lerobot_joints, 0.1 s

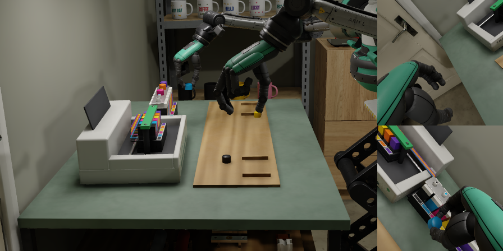R joints 79 54 -63 92 72 -65 12, 610 -233 149, -1 1 -100, 92 39 -1, 9, tips 15 29 124, 15 62 125, 7 45 63, -10 43 56, -22 42 51. L joints 106 102 -79 119 86 -72 18, 430 429 247, 0 0 -100, -100 0 0, 43, tips 15 -18 125, 24 -76 125, 6 -76 125, -10 -40 66, -21 -39 59. Torso joints 224. Base. Camera 433 1466 528, 10 -95 -29, -99 -9 -4
{"right_j1.pos": 78.7, "right_j2.pos": 54.4, "right_j3.pos": -62.9, "right_j4.pos": 91.7, "right_j5.pos": 72.3, "right_j6.pos": -65.1, "right_j7.pos": 11.9, "right_grip.pos": 9, "right_thumb_x.pos": 15.1, "right_thumb_y.pos": 29.5, "right_thumb_z.pos": 124.0, "right_index_x.pos": 15.4, "right_index_y.pos": 61.7, "right_index_z.pos": 125.2, "right_middle_x.pos": 6.8, "right_middle_y.pos": 45.0, "right_middle_z.pos": 62.6, "right_ring_x.pos": -10.4, "right_ring_y.pos": 42.6, "right_ring_z.pos": 55.9, "right_little_x.pos": -22.0, "right_little_y.pos": 42.1, "right_little_z.pos": 51.1, "left_j1.pos": 106.2, "left_j2.pos": 101.9, "left_j3.pos": -78.8, "left_j4.pos": 118.9, "left_j5.pos": 86.4, "left_j6.pos": -72.1, "left_j7.pos": 18.2, "left_grip.pos": 45, "left_thumb_x.pos": 14.8, "left_thumb_y.pos": -17.8, "left_thumb_z.pos": 124.6, "left_index_x.pos": 23.9, "left_index_y.pos": -75.6, "left_index_z.pos": 125.5, "left_middle_x.pos": 6.1, "left_middle_y.pos": -75.6, "left_middle_z.pos": 125.1, "left_ring_x.pos": -10.1, "left_ring_y.pos": -40.3, "left_ring_z.pos": 65.9, "left_little_x.pos": -21.5, "left_little_y.pos": -38.7, "left_little_z.pos": 59.2, "t1.pos": 224.0, "forward.pos": 0.0, "left.pos": 0.0, "turn_left.pos": 0.0}

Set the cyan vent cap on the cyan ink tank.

{"right_j1.pos": 83.6, "right_j2.pos": 46.0, "right_j3.pos": -65.5, "right_j4.pos": 82.6, "right_j5.pos": 65.7, "right_j6.pos": -67.6, "right_j7.pos": 20.7, "right_grip.pos": 0, "right_thumb_x.pos": 16.8, "right_thumb_y.pos": 45.7, "right_thumb_z.pos": 118.8, "right_index_x.pos": 17.9, "right_index_y.pos": 46.0, "right_index_z.pos": 119.7, "right_middle_x.pos": 6.8, "right_middle_y.pos": 45.1, "right_middle_z.pos": 62.6, "right_ring_x.pos": -10.6, "right_ring_y.pos": 42.9, "right_ring_z.pos": 55.7, "right_little_x.pos": -21.6, "right_little_y.pos": 42.1, "right_little_z.pos": 51.2, "left_j1.pos": 106.0, "left_j2.pos": 101.9, "left_j3.pos": -79.1, "left_j4.pos": 119.0, "left_j5.pos": 86.3, "left_j6.pos": -71.7, "left_j7.pos": 18.2, "left_grip.pos": 44, "left_thumb_x.pos": 14.9, "left_thumb_y.pos": -18.0, "left_thumb_z.pos": 124.6, "left_index_x.pos": 23.3, "left_index_y.pos": -75.2, "left_index_z.pos": 125.2, "left_middle_x.pos": 6.0, "left_middle_y.pos": -76.3, "left_middle_z.pos": 125.3, "left_ring_x.pos": -10.1, "left_ring_y.pos": -40.2, "left_ring_z.pos": 65.9, "left_little_x.pos": -21.2, "left_little_y.pos": -38.7, "left_little_z.pos": 59.3, "t1.pos": 226.0, "forward.pos": -0.1, "left.pos": 0.1, "turn_left.pos": 0.0}
